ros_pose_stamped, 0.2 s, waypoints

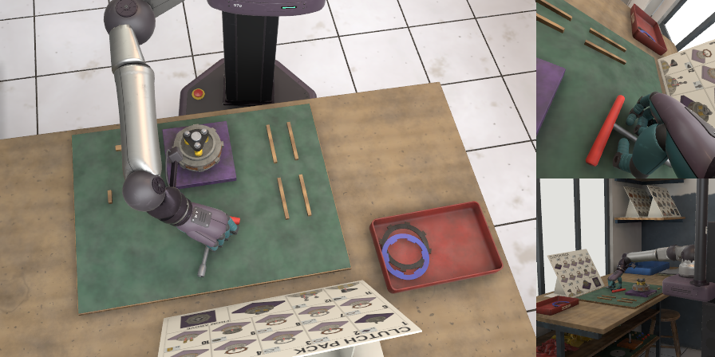R 662 -77 831, 0 0 -100, 18 98 0, 12, tips 17 28 106, 18 66 107, 6 43 74, -10 40 66, -21 39 59. Base. Camera 1056 -9 1949, -42 4 -90, 0 100 4
pose: {position: {x: 0.6623, y: -0.0773, z: 0.8312}, orientation: {x: 0.091, y: 0.996, z: -0.002, w: 0.001}}
gripper: {position: 0.0117}
thumb: {thumb_x: 0.0170, thumb_y: 0.0280, thumb_z: 0.1061}
index: {index_x: 0.0175, index_y: 0.0661, index_z: 0.1075}
middle: {middle_x: 0.0062, middle_y: 0.0433, middle_z: 0.0744}
ring: {ring_x: -0.0099, ring_y: 0.0400, ring_z: 0.0658}
little: {little_x: -0.0210, little_y: 0.0394, little_z: 0.0593}
base: {forward: 0.0000, left: 0.0000, turn_left: 0.000}

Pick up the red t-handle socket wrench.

pose: {position: {x: 0.6624, y: -0.0773, z: 0.8284}, orientation: {x: 0.091, y: 0.996, z: -0.002, w: 0.001}}
gripper: {position: 0.0120}
thumb: {thumb_x: 0.0170, thumb_y: 0.0278, thumb_z: 0.1058}
middle: {middle_x: 0.0061, middle_y: 0.0433, middle_z: 0.0745}
ring: {ring_x: -0.0100, ring_y: 0.0403, ring_z: 0.0661}
little: {little_x: -0.0216, little_y: 0.0394, little_z: 0.0595}
base: {forward: 0.0000, left: 0.0001, turn_left: 0.000}
